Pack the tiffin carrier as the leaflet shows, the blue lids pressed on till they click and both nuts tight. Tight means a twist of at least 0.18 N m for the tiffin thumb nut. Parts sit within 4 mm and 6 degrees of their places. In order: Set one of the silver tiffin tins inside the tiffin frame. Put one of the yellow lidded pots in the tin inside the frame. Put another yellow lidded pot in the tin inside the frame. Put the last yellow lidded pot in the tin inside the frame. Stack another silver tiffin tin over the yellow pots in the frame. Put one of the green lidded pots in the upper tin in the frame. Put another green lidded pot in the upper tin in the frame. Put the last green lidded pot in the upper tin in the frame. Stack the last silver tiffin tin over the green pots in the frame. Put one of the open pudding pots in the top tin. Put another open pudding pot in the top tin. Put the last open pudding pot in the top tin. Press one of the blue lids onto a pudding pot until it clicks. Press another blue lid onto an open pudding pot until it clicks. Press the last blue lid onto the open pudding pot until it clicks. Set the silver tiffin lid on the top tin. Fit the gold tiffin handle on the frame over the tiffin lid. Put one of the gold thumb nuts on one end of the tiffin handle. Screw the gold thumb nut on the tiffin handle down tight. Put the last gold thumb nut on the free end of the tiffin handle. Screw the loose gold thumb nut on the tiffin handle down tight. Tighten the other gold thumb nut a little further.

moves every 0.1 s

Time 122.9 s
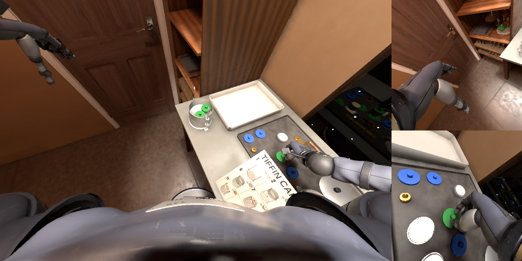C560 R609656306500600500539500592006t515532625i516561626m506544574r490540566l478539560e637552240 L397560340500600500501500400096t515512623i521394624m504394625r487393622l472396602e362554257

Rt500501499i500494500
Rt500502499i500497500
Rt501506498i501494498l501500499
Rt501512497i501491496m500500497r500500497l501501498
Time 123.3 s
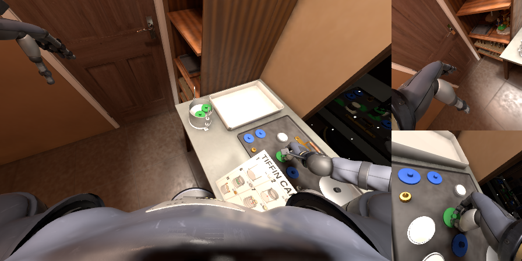C560 R609657306500600500539500592003t515533625i516558626m506544574r490540566l479539560e637552240 L398560340500600500501500400096t515512623i521394624m504394625r487393622l472396602e362554257

Rt502515496i502489496l501500497
Rt501514496i502489496m500500497r500500497l501500497
Rm500500497r500500497l501500497
Rm500500497r500500497
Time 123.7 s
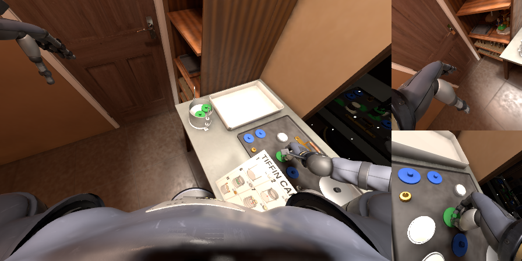C559 R609657306500600500539500592002t515535625i516558626m506544571r490540562l479539556e637552240 L397560340500600500501500400096t515512623i521394624m504394625r487393622l472396602e362554257

Rm500500497l500500498
R500499501m500500497r500501497l500500498
R500489501
R499477502m500500497r500501497l500501498
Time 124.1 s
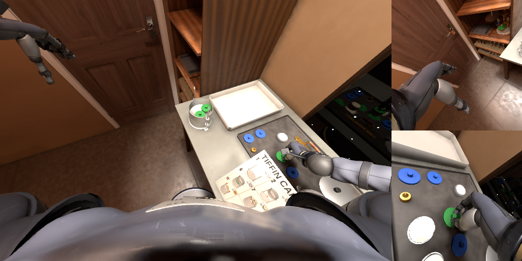C560 R609655306500600500539500592002t515535625i516558626m506544567r490541559l479539554e637551239 L397560340500600500501500400096t515512623i521394624m504394625r487393622l472396602e362554257

R493468508
R484464517500501499500m500500497r500501498
R475467527500502500500l500501499
R469474534500502500500
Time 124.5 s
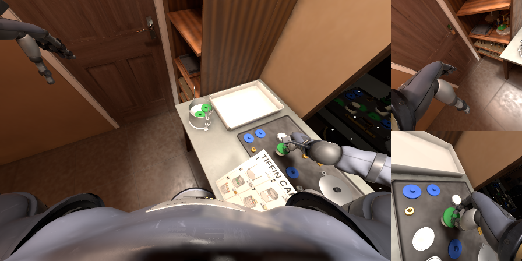C559 R603641313500600500541500591002t514535625i516558626m506544564r490541557l479540552e637550238 L398559340500600500501500400096t515512623i521394624m504394625r487393622l472396602e362554258

R466479537500503500500m500501499r499501499l500501499
R464482537499503500500
R463484537500504500500e488506558
R461486536500504500500
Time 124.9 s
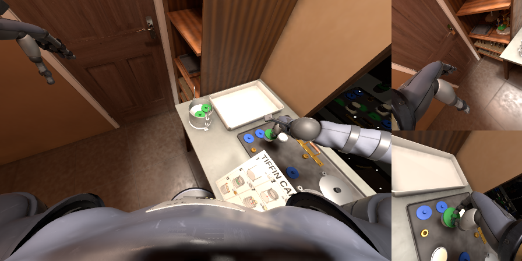C560 R588634328500600500545500589002t514535625i516558626m506545563r490542556l478541551e635554259 L397560340500600500501500400096t515512623i521394624m504394625r487393622l472396602e362554257

R460487536500505500500
R459489535500505500500
R459490534500505500500
R458491533500506500500
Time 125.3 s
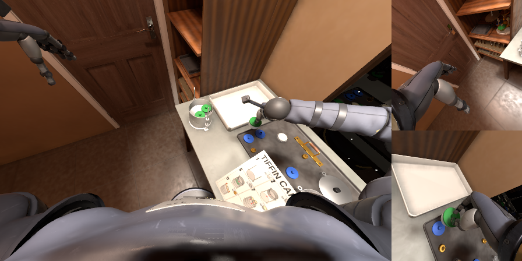C560 R571629343500600500552500586002t514535625i516558626m506545563r490542556l478541551e624557282 L397560340500600500501500400096t515512623i521394624m504394625r487393622l472396602e362554257

R457492531500506500500e463503548
R455493530501506500500e459503545
R454495529501506500500e455503542
R453496527500507500500
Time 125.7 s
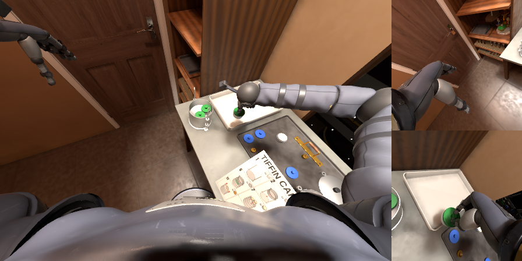C560 R552627357500600500559500581002t514535625i516558626m506545563r490542556l478541551e607558302 L397560340500600500501500400096t515512623i521394624m504394625r487393622l472396602e362554257

R453496526500507500500
R452497524500507500500
R451499521500506500500e447505525
R449499519501506500500t503512496r500501500e445504521
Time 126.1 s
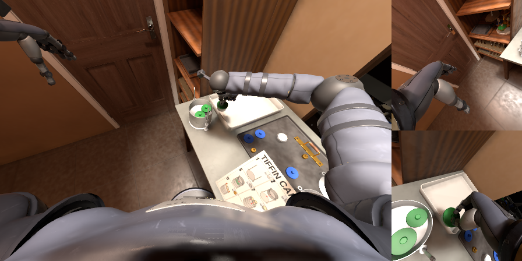C560 R531626367500600499567500574002t514535625i516558626m506545563r490542556l478541551e585561314 L397560340500600500501500400096t515512623i521394624m504394625r487393622l472396602e362554257

R448499517501506500500e445504516
R448500514500506500500e443504512
R450500511500505500500e445504507
R453499508501504500500e448503503
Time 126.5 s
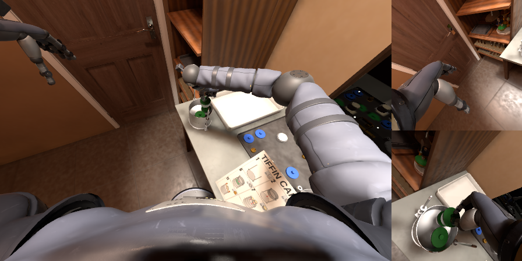C560 R509626373500600499573500568002t515535624i516558626m506545563r490543556l478541551e561563320 L398560340500600500501500400096t515512623i521394624m504394625r487393622l472396602e362554257

R466501504
R479503502501501500500
R492503501
hold
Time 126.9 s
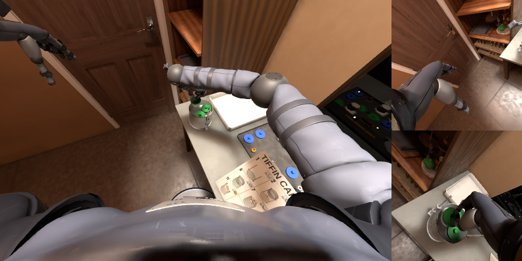C560 R498627375501600500575500566002t515535624i516558626m506545563r490543556l478541551e549564320 L398560340500600500501500400096t515512623i521394624m504394625r487393622l472396602e362554257

R501500500500500501500
hold
hold
hold
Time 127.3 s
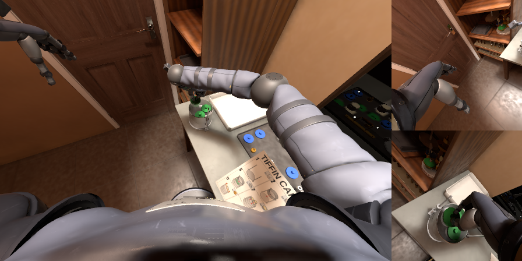C560 R498627375500600500575500566002t515535624i516558626m506545563r490543556l478541551e549564320 L397560340500600500501500400096t515512623i521394624m504394625r487393622l472396602e362554257

hold
hold
R501508500
R501517500
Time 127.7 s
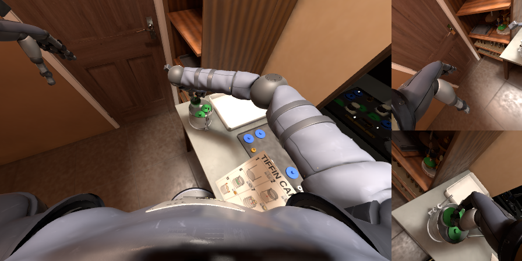C560 R498628375500600500575500566002t516535624i516558626m506545563r490543556l478541551e549565320 L397560340500600500501500400096t515512623i521394624m504394625r487393622l472396602e362554257

R501523499
R500524500t501512497i502488496
R500522500
R500518500
